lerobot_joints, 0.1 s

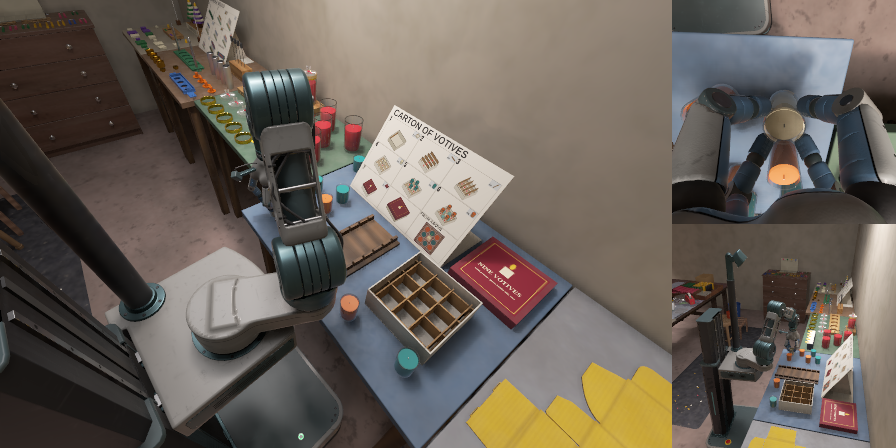R joints 29 -96 25 104 0 51 26, 352 279 64, 0 0 -100, 75 66 0, 43, tips 0 -31 158, 32 0 158, 0 31 158, -31 0 158. Torso joints 542. Base. Camera 18 -337 694, 48 49 -73, 74 -67 4
{"j1.pos": 28.9, "j2.pos": -96.4, "j3.pos": 24.6, "j4.pos": 104.2, "j5.pos": -0.4, "j6.pos": 51.0, "j7.pos": 26.4, "grip.pos": 27, "thumb_x.pos": 0.0, "thumb_y.pos": -31.1, "thumb_z.pos": 158.0, "index_x.pos": 31.7, "index_y.pos": 0.0, "index_z.pos": 158.4, "middle_x.pos": 0.0, "middle_y.pos": 31.1, "middle_z.pos": 158.1, "ring_x.pos": -30.8, "ring_y.pos": 0.0, "ring_z.pos": 158.4, "t1.pos": 541.7, "forward.pos": 0.0, "left.pos": 0.0, "turn_left.pos": 0.0}

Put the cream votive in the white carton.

{"j1.pos": 28.9, "j2.pos": -96.4, "j3.pos": 24.7, "j4.pos": 104.2, "j5.pos": -0.4, "j6.pos": 51.0, "j7.pos": 26.4, "grip.pos": 16, "thumb_x.pos": 0.0, "thumb_y.pos": -20.0, "thumb_z.pos": 153.5, "index_x.pos": 14.7, "index_y.pos": 0.0, "index_z.pos": 151.3, "middle_x.pos": 0.0, "middle_y.pos": 17.6, "middle_z.pos": 152.1, "ring_x.pos": -13.9, "ring_y.pos": 0.0, "ring_z.pos": 151.3, "t1.pos": 541.7, "forward.pos": 0.0, "left.pos": 0.0, "turn_left.pos": 0.0}
